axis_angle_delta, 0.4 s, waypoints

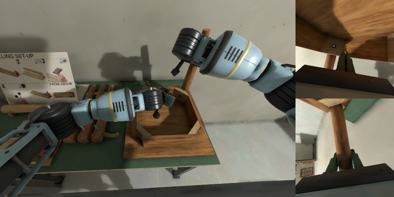R 657 -253 256, 56 -55 -62, 71 71 1, 37. L 597 -135 104, 65 -50 -58, 62 79 2, 3. Base. Camera 209 -4 519, 66 -3 -75, -5 -100 0

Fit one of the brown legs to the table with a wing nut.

right position: 0.3 -0.3 -0.1; rotation: 0.71 0.70 0.09 4.8; gripper: 2.7
left position: -0.5 -1.8 -1.1; rotation: -0.01 0.00 -1.00 3.3; gripper: 0.0
base: 0.0 0.0 0.0
